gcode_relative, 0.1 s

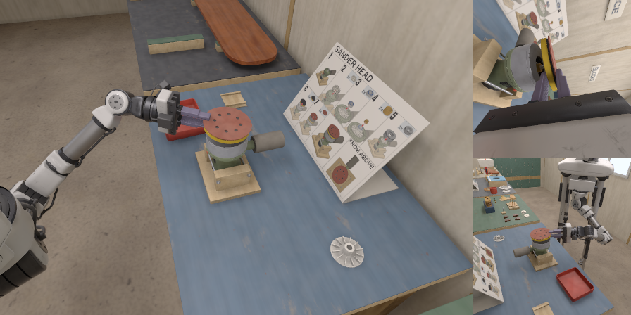R 723 -111 1000, 25 -96 -11, 2 -11 99, 16. Base. Camera 184 -419 1512, 64 26 -73, 40 -92 3

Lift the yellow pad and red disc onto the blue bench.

G91 G1 X-4.7 Y5.9 Z5.6 A0.0 B0.0 C0.0 S0.1
